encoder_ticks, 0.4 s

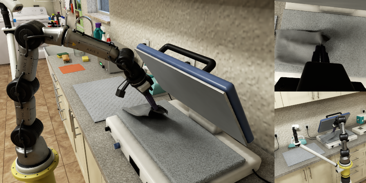R joints 25 8 3 100 19 42 -36, 456 -154 1090, 50 1 -87, 0 -100 -1, 2. Camera 59 -778 1509, 41 80 -43, 89 -46 0
2331,2140,2086,3189,2260,2531,1641,2

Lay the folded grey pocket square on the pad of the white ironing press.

2450,2223,2119,3131,2346,2515,1458,0
